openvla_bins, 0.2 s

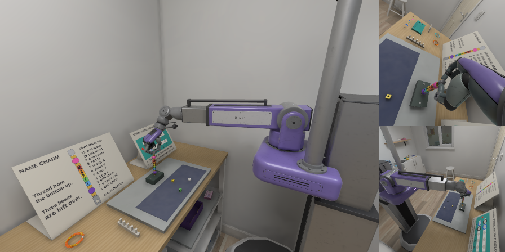R -191 148 943, 2 95 30, -73 22 -64, 0, tips 17 34 104, 19 60 104, 7 33 72, -8 29 66, -17 31 58. Camera 1398, 0 -95 -30

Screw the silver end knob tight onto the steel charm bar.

129 128 129 128 204 152 1 128 128 128 128 128 127 128 128 127 128 128 127 128 128 128
